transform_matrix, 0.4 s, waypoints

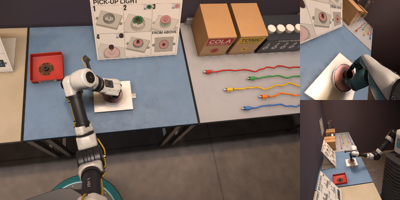R 504 -369 70, 0 0 -100, -11 -99 0, 11, tips 16 29 124, 15 65 125, 6 45 63, -10 43 56, -22 42 51. Base. Camera 82 -281 1075, 31 -22 -92, -32 -94 12
matrix: 0.994 -0.111 -0.002 0.504 -0.111 -0.994 -0.003 -0.369 -0.002 0.003 -1.000 0.070; gripper: 0.011; thumb: 0.016 0.029 0.124; index: 0.015 0.065 0.125; middle: 0.006 0.045 0.063; ring: -0.010 0.043 0.056; little: -0.022 0.042 0.051
base: 0.000 0.000 0.000

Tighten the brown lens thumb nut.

matrix: 0.921 0.389 0.004 0.503 0.389 -0.921 0.000 -0.369 0.004 0.002 -1.000 0.071; gripper: 0.018; thumb: 0.017 0.024 0.124; index: 0.016 0.070 0.126; middle: 0.006 0.044 0.063; ring: -0.011 0.043 0.056
